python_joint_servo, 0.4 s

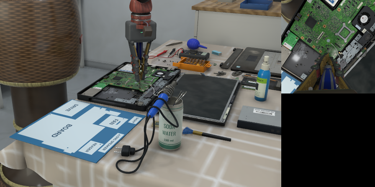R joints 40 30 39 89 -1 22 -145, 441 -340 63, -1 0 -100, 96 27 -1, 10. Torso joints 265. Base. Camera 416 -1443 457, 2 92 -39, 100 -2 1
arm.servo_j([0.690, 0.531, 0.677, 1.547, -0.012, 0.390, -2.528])
arm.gripper.move(0.010)
torso.move(0.265)
base.move(0.000, 0.000, 0.000)

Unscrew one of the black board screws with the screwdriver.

arm.servo_j([0.691, 0.529, 0.676, 1.545, 0.001, 0.394, -2.131])
arm.gripper.move(0.001)
